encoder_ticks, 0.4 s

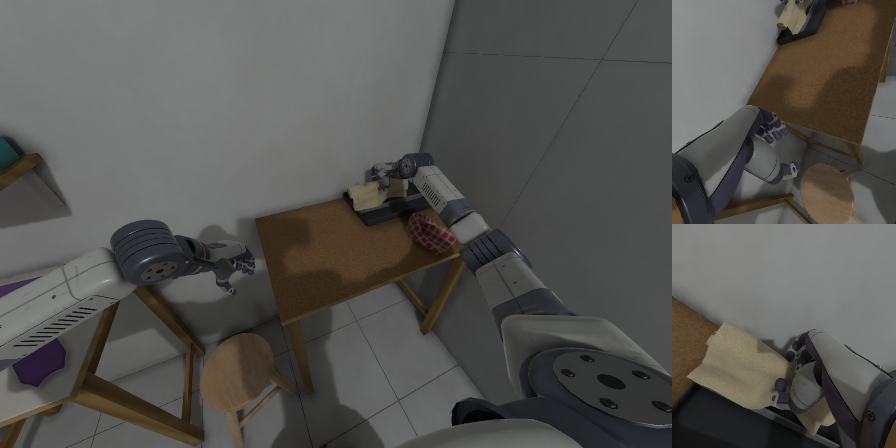R joints 56 45 -29 59 55 -49 -6, 759 -479 90, 32 0 -95, 95 1 32, 17, tips 17 24 107, 17 68 108, 6 45 63, -10 43 56, -22 41 51. L joints 74 38 -73 116 60 -71 37, 510 40 92, 0 -1 -100, -77 64 0, 46, tips 15 -16 124, 21 -77 126, 4 -77 125, -13 -78 122, -28 -79 109. Torso joints 517. Camera 129 -34 520, 71 -31 -63, -40 -92 0
2684,2556,1718,2718,2675,1494,1983,17,17,24,107,17,68,108,6,45,63,-10,43,56,-22,41,51,2885,2480,1219,3368,2729,1240,2466,46,15,-16,124,21,-77,126,4,-77,125,-13,-78,122,-28,-79,109,517

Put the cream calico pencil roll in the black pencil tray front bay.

2749,2501,1751,2479,2782,1581,1742,3,17,33,104,19,58,104,6,44,63,-10,44,56,-21,41,51,2885,2480,1220,3368,2729,1240,2467,46,15,-16,124,21,-76,126,4,-77,125,-12,-78,122,-28,-79,110,517
